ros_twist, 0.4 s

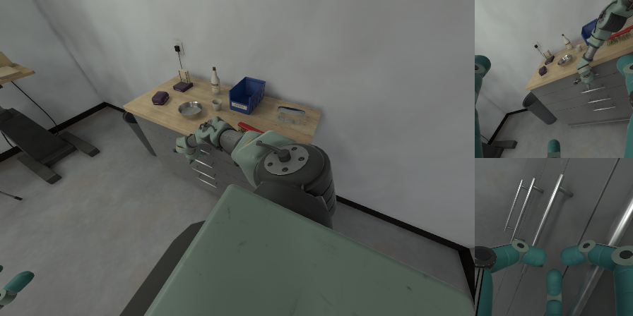R 586 -527 -2, 24 -43 -87, -11 -90 41, 19, tips 0 -18 133, 15 8 133, -15 9 133. L 411 90 471, 33 -94 -7, -94 -33 -6, 142, tips 0 82 147, 71 -41 147, -71 -41 147. Camera 62 -68 748, 30 -57 -76, -88 -47 0

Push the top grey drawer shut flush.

right_twist: {linear: {x: 0.001, y: 0.019, z: 0.012}, angular: {x: 0.00, y: 0.00, z: 0.00}}
right_gripper: {position: 0.046}
right_thumb: {thumb_x: 0.000, thumb_y: -0.032, thumb_z: 0.002}
right_index: {index_x: 0.035, index_y: 0.023, index_z: -0.004}
right_middle: {middle_x: -0.028, middle_y: 0.014, middle_z: 0.000}
left_twist: {linear: {x: 0.000, y: 0.000, z: 0.000}, angular: {x: 0.00, y: 0.00, z: 0.00}}
left_gripper: {position: 0.142}
left_thumb: {thumb_x: 0.000, thumb_y: 0.000, thumb_z: 0.000}
left_index: {index_x: 0.000, index_y: 0.000, index_z: 0.000}
left_middle: {middle_x: 0.000, middle_y: 0.000, middle_z: 0.000}
